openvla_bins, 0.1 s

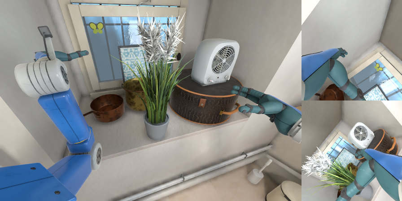R 246 -12 355, -89 -28 35, 44 -39 81, 96, tips 15 -31 110, 21 125 111, 4 126 111. L -297 -170 432, 17 -55 82, 98 3 -19, 96, tips 15 36 106, 21 -129 107, 4 -130 109. Base. Camera 1497, 0 -83 -55

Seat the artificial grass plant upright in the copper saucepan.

121 130 139 125 132 122 255 128 127 128 128 129 128 128 128 128 136 129 135 122 134 137 255 128 128 128 128 128 128 128 128 128 128 128 128
